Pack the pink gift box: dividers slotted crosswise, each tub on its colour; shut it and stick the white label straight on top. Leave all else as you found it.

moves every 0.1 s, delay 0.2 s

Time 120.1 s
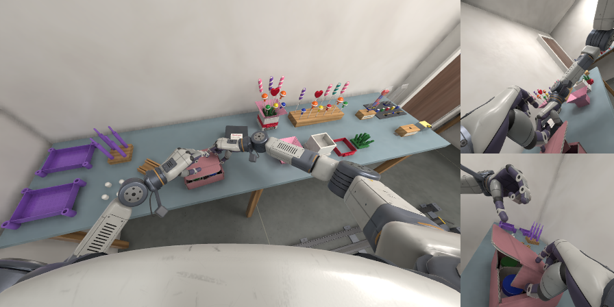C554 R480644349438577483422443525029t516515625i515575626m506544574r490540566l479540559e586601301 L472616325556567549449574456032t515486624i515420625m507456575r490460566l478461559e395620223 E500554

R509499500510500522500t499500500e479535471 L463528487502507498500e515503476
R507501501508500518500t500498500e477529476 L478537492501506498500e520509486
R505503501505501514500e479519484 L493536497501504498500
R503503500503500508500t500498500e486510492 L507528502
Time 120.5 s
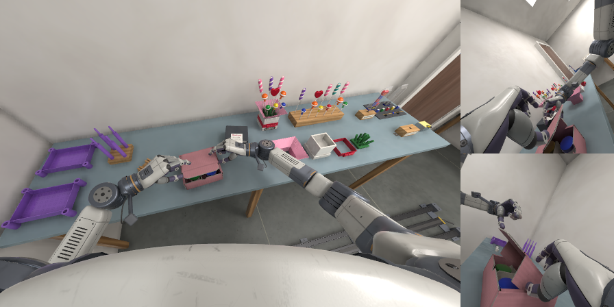C554 R483642350419558491441420515030t515516624i515579626m506544574r490540566l479540559e582613291 L456622320561565545447576462032t515486624i515420625m507456575r490460566l478461559e394616214 E500554

R501503500501500504500 L515516505500501500500
R500502500 L517505506
L515498507
Rt499497500 L510493506
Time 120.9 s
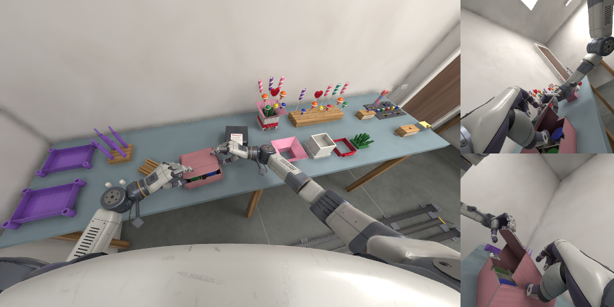C554 R484643350413550493450414512030t516516624i515579626m506544574r490540566l479540559e576619286 L458631321563564544447577464032t515486624i515420625m507456575r490460566l478461559e400620213 E500554

Rt499496500 L505490507
L502488506
Rt499495500 L500488505
L497491503
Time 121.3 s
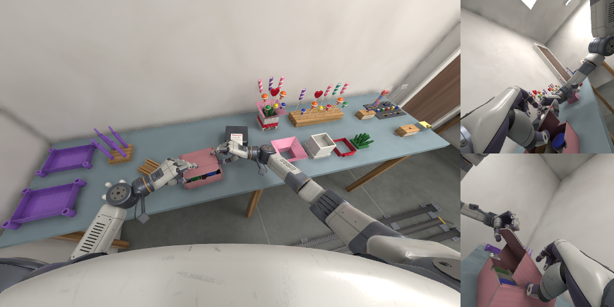C554 R484643350414550493450414513030t515516624i515579626m506544574r490540566l479540559e576619286 L462629323563564543447577464032t515486624i515420625m507456575r490460566l478461559e400621217 E500554

Rt499495500 L494495500
Rt499494500 L490499497
L486501495
L482504497497500501500
